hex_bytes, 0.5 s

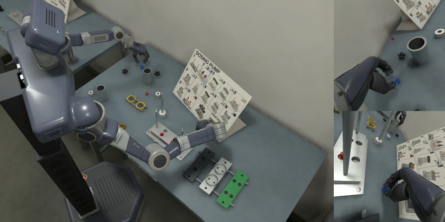R 170 1229 778, -1 100 0, -31 -1 95, 4, tips 15 37 124, 24 55 125, 7 57 125, -10 40 62, -21 40 56. L -164 1192 1301, 1 100 -1, -99 0 -14, 24, tips 15 -28 125, 23 -67 126, 6 -67 126, -10 -40 66, -21 -39 60. Base. Camera 2123, 0 79 61, 100 0 0

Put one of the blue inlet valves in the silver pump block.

83C81B6F580A7E9847FF88008008008008008008008008008018057EF7F880E7DA800800800800800800B5F7FF8198008007E68008007E7800800800800800800800800800800
